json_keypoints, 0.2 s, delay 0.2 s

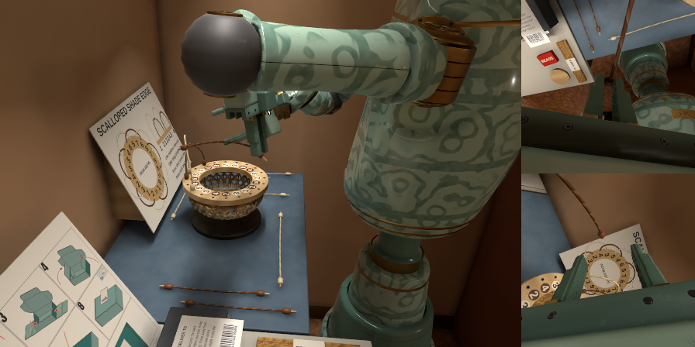R 426 81 325, 80 51 -31, 39 -5 92, 58. L 308 180 332, -20 5 -98, -27 -96 0, 12. Base. Camera 92 882 651, 26 -85 -46, -95 -30 3
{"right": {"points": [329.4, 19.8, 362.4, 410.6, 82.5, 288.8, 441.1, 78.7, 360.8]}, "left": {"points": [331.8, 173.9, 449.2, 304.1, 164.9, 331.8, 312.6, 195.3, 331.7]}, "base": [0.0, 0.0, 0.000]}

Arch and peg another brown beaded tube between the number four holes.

{"right": {"points": [368.3, 50.2, 342.6, 451.8, 114.0, 279.9, 472.5, 111.5, 323.6]}, "left": {"points": [332.2, 174.3, 449.1, 306.1, 170.8, 331.6, 311.4, 190.1, 331.5]}}
